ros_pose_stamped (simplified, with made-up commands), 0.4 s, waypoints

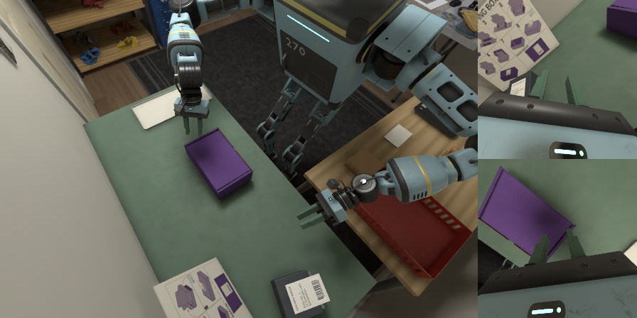R 566 -89 162, 25 23 -94, 69 -72 0, 35. L 498 395 143, 84 -27 -46, -53 -58 -62, 35. Base. Camera 789 378 857, -35 -34 -87, -75 66 4
right_pose: {position: {x: 0.5660, y: -0.0892, z: 0.1619}, orientation: {x: -0.914, y: -0.368, z: -0.161, w: 0.063}}
right_gripper: {position: 0.0352}
left_pose: {position: {x: 0.4977, y: 0.3946, z: 0.1430}, orientation: {x: -0.730, y: 0.443, z: -0.506, w: 0.119}}
left_gripper: {position: 0.0350}
base: {forward: 0.0000, left: 0.0000, turn_left: 0.000}

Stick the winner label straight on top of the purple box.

right_pose: {position: {x: 0.5661, y: -0.0891, z: 0.1622}, orientation: {x: -0.913, y: -0.369, z: -0.161, w: 0.064}}
left_pose: {position: {x: 0.5051, y: 0.4394, z: 0.1420}, orientation: {x: -0.676, y: 0.501, z: -0.514, w: 0.171}}
base: {forward: 0.0000, left: -0.0001, turn_left: 0.000}
